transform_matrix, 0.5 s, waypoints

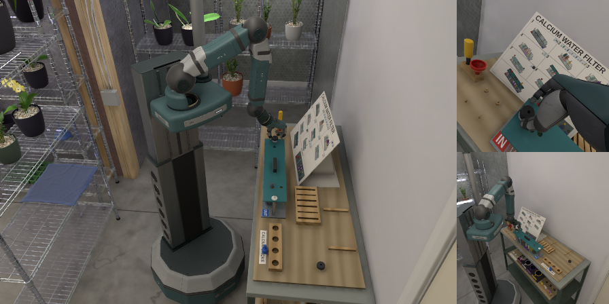R 195 411 141, -11 9 -99, 52 85 2, 23, tips 11 18 125, 15 71 125, 7 43 74. Base. Camera 1232 -623 1236, -63 45 -63, 60 80 -3
matrix: -0.847 0.521 -0.109 0.195 0.513 0.854 0.091 0.411 0.141 0.021 -0.990 0.141; gripper: 0.023; thumb: 0.011 0.018 0.125; index: 0.015 0.071 0.125; middle: 0.007 0.043 0.074
base: 0.000 0.000 0.000

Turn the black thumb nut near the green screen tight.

matrix: -0.849 0.517 -0.110 0.187 0.510 0.856 0.089 0.392 0.140 0.020 -0.990 0.141; gripper: 0.019; thumb: 0.015 0.022 0.124; index: 0.015 0.072 0.126
